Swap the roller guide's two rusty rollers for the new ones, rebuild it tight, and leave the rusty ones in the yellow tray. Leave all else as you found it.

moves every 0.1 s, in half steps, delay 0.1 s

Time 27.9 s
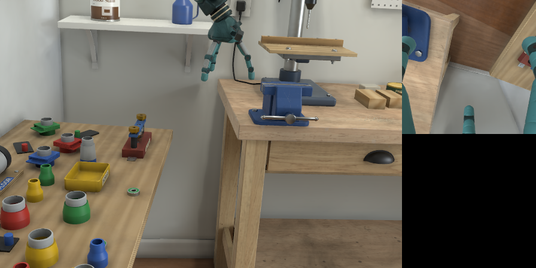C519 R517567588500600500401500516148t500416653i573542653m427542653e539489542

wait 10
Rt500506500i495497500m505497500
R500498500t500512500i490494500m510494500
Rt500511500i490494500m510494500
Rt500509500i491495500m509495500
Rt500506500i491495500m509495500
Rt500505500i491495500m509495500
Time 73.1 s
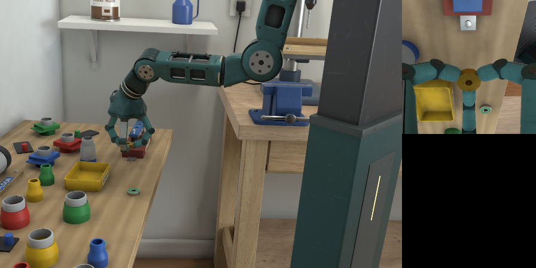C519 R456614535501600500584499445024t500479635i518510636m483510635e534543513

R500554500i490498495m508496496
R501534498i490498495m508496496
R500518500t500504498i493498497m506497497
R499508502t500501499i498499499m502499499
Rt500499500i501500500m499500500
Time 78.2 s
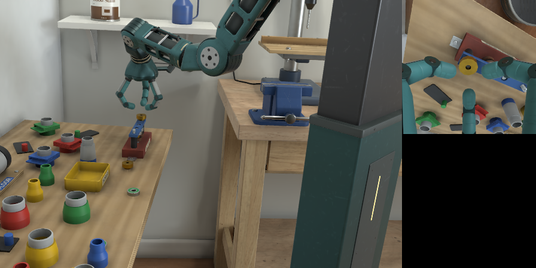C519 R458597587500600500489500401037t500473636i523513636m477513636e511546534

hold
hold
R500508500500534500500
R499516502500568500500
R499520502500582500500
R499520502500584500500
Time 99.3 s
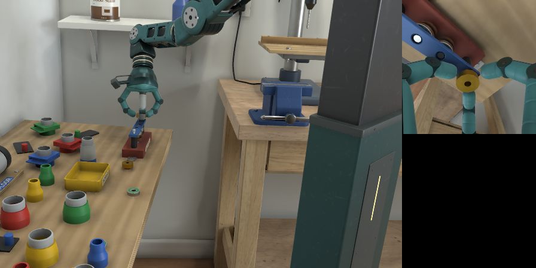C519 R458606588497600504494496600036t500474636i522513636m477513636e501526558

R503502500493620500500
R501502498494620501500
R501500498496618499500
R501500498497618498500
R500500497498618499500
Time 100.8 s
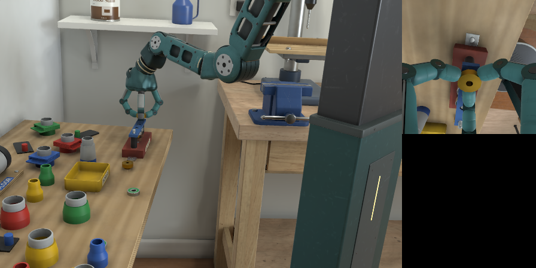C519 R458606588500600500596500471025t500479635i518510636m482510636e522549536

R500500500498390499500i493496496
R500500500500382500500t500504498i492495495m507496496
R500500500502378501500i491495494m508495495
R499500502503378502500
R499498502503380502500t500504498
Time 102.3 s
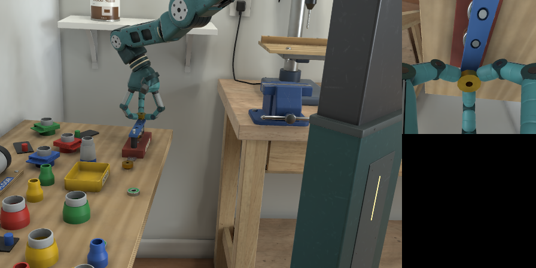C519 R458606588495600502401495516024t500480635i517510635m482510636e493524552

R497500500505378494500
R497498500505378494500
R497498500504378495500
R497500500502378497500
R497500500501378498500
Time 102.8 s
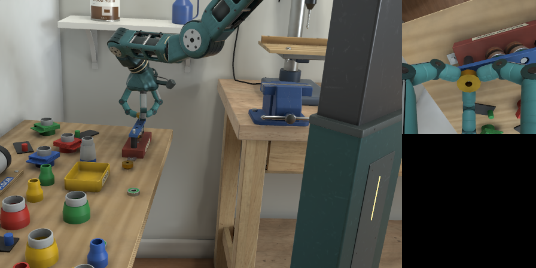C519 R458606588499600499433499426024t500479635i517510635m482510635e500537541

R497498500503378500500i492495495m508494495
R497498500503378502500i492495495m508494495
R498498499502382504500i492494495m508494495
R498498499502390504500t500504498i493495496m506495496
R497498500503428502500t500502499i497498498m503498498
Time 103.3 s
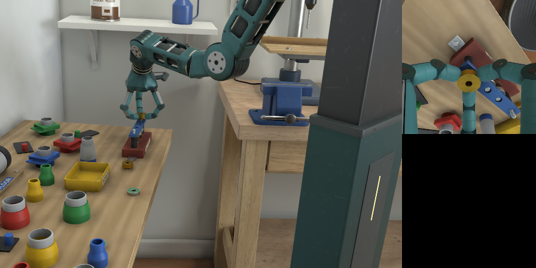C519 R458606588501600499535498406024t500479635i517510636m482510635e516548533

R497498500503474502500t500499500i500500499m499500500
R497498500500500503500i501500500
R498500499500510503500t500498500i501501500m499501500
R498500499500544500500t500498500i501501500m498501500
R500500500500584500500t500497500i502501500m497501500
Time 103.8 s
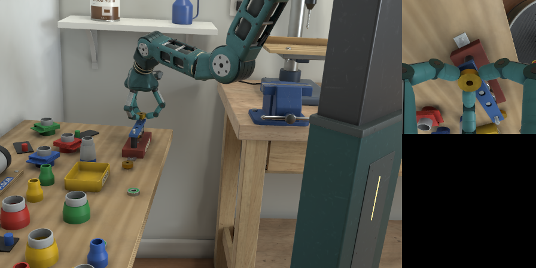C519 R458606588500600500548500412028t500477635i520511636m481511636e519550532

R497500500500610500500
R497500500500618500500
R499498502502620501500t500499501i501501500
R499498502502618501500t500499501m499501500
R499498502502618501500m499501501
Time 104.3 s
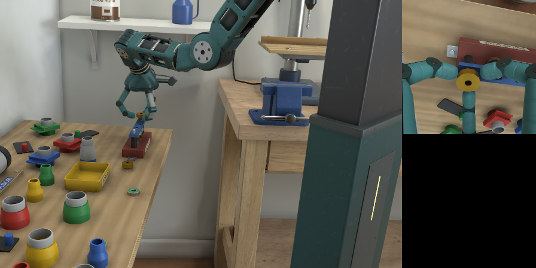C519 R458606588499600500442499419034t500474636i522513636m478512636e504540538

R499498502502620504500
R502500501501620506500
R502500501500618507500i501500500
R500498500497618508500
R502498501497618508500
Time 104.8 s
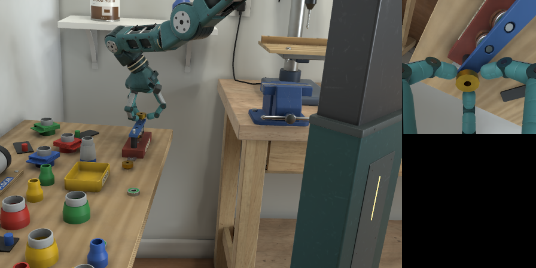C519 R458606588495600504401495515035t500474636i522513636m477513637e493524551

R502498501495618506500
R502500501494618505500
R500500503492620504500
R502500501492620504500
R500500500493620503500
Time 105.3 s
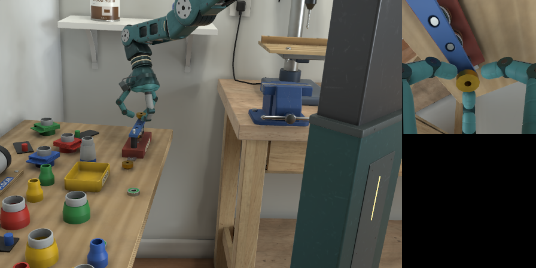C519 R458605588496600504458494591036t500474636i523513636m477513637e496520559

R501502498492618501500
R501500498493618500500
R503500500494618498500
R501500498496618499500
R501502498496620499500
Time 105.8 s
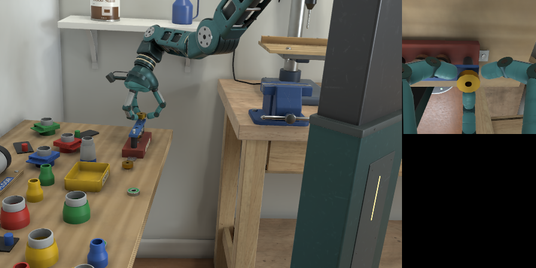C519 R458605588500600501570499572036t500474636i523513636m477513637e513539550

R501502498497620500500
R501500498500618500500t500501500i499500500m501499500
R501500498500614500500t500505500i496498500m504497500
R500500497500612500500
R498500499502586501500i496498500m504497500
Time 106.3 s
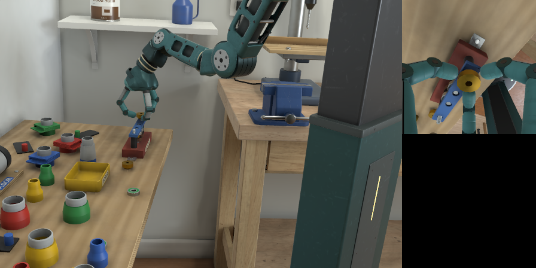C519 R458605588501600499596499473029t500478636i520512636m480511637e521549536

R498500499502542501500t500498500i496498500m501500500
R498500499t500500499i498499498m503498498
Rt500502498i495497496m506497496
Rt500505497i492496494m508495494
Rt500505498i492495495m509495495
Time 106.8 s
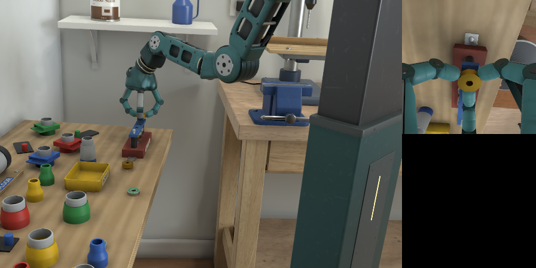C519 R458605588500600500590500456026t500479635i519511636m482511636e522550534

R500500500500476500500
R500500500500432500500t500504498i491495495m509495495
R500500500500400500500m509495494
R500500500500386500500t500505497
R499500502500380500500
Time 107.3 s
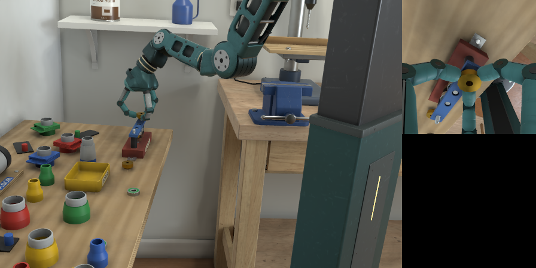C519 R458606588500600500598500517024t500480635i518511635m483510636e519547541

R499498502502380501500
R499498502503380502500t500504498
R499498502504380501500
R497498500504378501500
R497500500507378500500
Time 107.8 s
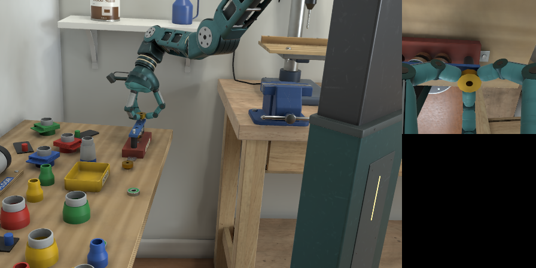C519 R458605588497600502528498596024t500480634i518510635m482510635e507533555

R497498500507380500500
R497498500508380499500
R497498500510380497500
R497498500509378494500
R497500500509378494500
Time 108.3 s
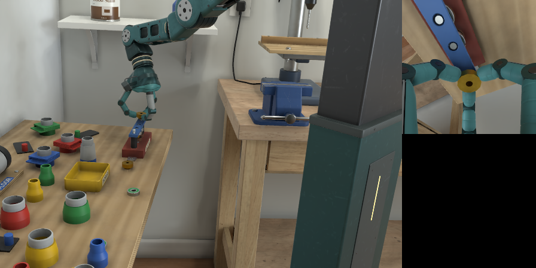C519 R458605588494600504427493568024t500480634i518510636m482510635e494520558

R497500500507378493500
R497500500506378492500
R497500500506378492500
R497500500505380494500
R497500500505378494500
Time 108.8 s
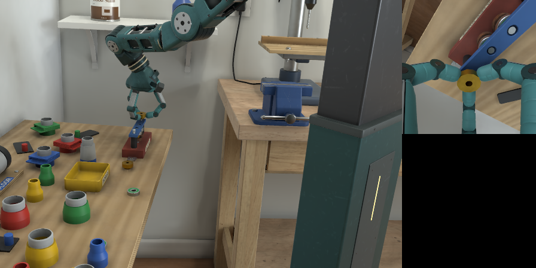C519 R458605588497600500406497466024t500479635i518510636m483510635e496532545

R497500500504378495500
R498500499502378497500
R498498499501378498500
R498498499503378500500
R500498500503380502500
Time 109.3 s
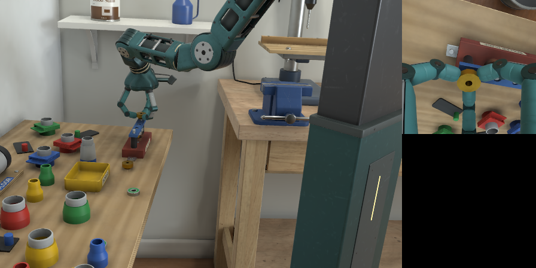C519 R458605587501600498478498402024t500479635i518510636m483510635e508543536

R500498500503384502500
R499498502505398504500
R497498500504438505500
R499498502502478504500
hold
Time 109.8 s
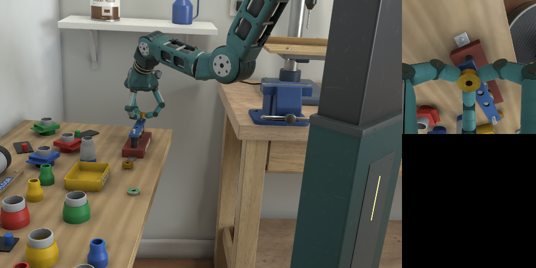C519 R458605588500600500556500417024t500479635i518510636m483510635e520550532

hold
R498494499
R498486499
R500474500i491495494m508495496
R500464500500504500500
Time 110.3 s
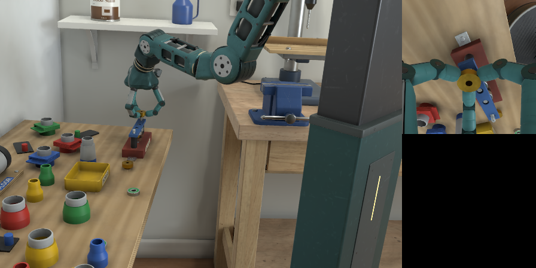C519 R458603588500600500556500417024t500479635i518510636m483510635e520550532

R504466505500526500500
R511472513498550499500
R523482526498576499500
R533488539500596500500
R542496548501608498500
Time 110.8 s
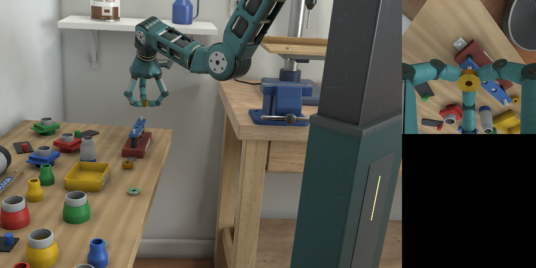C519 R462596591500600499516499401024t500479635i518510635m483510636e517548534

R544502552501608498500
R537512544501592498500
R526524532500570500500
R514542515500538500500
R505558504
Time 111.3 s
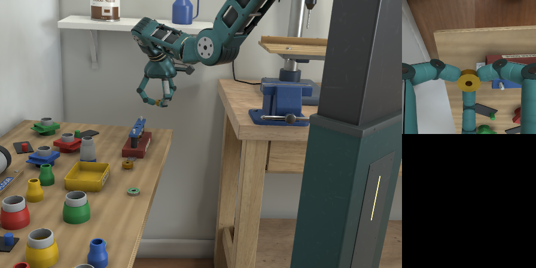C519 R471601602500600500438500422024t500479635i518510635m483510636e510541544

R498574499
R498582499500500500500m509495494
R498574499
R499558502
R500538500
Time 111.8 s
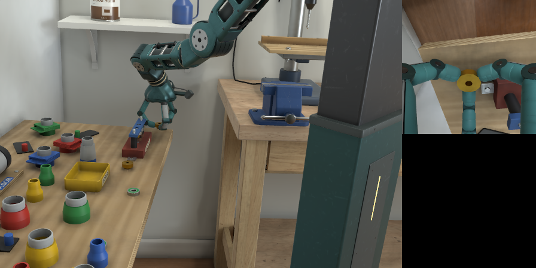C519 R471620602500600500438500422024t500479635i518510635m483510636e505536548

R501522498t500504498i494496496m507496496
R501510498t500501500i498499499m502499499
R500504500t500499500i501500500m499500500
Rt500499500
Rt500498500i501501500m499501500
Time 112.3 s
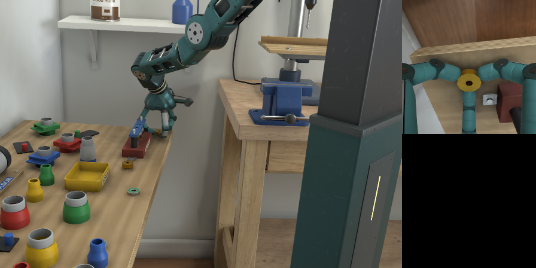C519 R471623602500600500438500422027t500478635i519511636m481511636e503534550

Rt500497500i502501500m498501500
Rt500496499i503502499m497502499
hold
Rt500498500i502501500m497502500
Rt500499502i502501501
